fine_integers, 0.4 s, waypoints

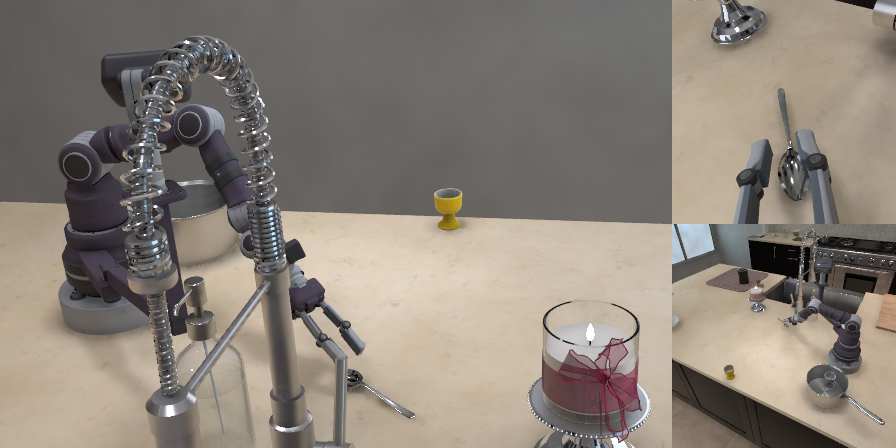R 192 -405 56, 20 -82 -53, -97 -24 0, 21. Camera -255 -1300 671, 41 82 -40, 87 -48 -9
19225,-40487,5626,18291,-14339,10141,2122

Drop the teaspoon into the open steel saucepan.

19873,-43533,1896,18252,-14250,10129,1999
